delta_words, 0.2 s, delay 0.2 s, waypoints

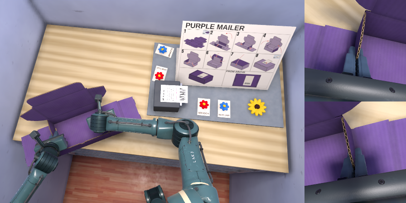R -218 1009 261, -13 93 35, 93 0 36, 3. L -419 1001 178, -24 77 60, 93 1 36, 3. Base. Camera 1026, 0 95 31, 100 1 0

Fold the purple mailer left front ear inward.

R down 1 away 1 tipaway 0 open 10 L right 1 down 5 tipaway 0 close 2 B500500500
